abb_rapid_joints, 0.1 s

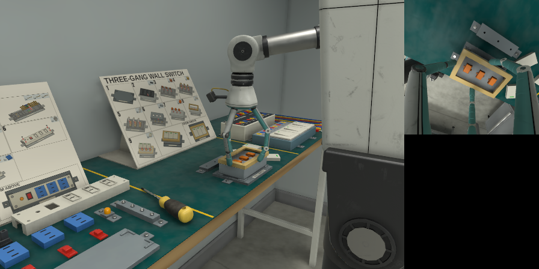R joints 36 79 -49 109 -103 80 -62, 391 -391 55, 0 0 -100, -1 -100 0, 93, tips 0 -48 199, 46 29 199, -47 29 199. Torso joints 397. Base. Camera -28 354 359, 57 -77 -27, -80 -59 1
MoveAbsJ [35.7,79.5,-49.4,108.9,-103.2,79.7,-62.2], vmax, fine, tool0;
g_MoveTo 92.6;
Set_thumb [0.0,-48.4,199.1];
Set_index [46.2,29.1,199.0];
Set_middle [-46.9,29.0,199.1];
Set_torso [396.9];
Set_base [0.0,0.0,0.0];

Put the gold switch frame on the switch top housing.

MoveAbsJ [35.4,79.3,-49.6,108.6,-103.5,79.2,-62.3], vmax, fine, tool0;
g_MoveTo 77.3;
Set_thumb [0.0,-38.9,198.3];
Set_index [21.1,20.6,196.0];
Set_middle [-21.2,20.5,196.1];
Set_base [0.0,-0.1,0.0];
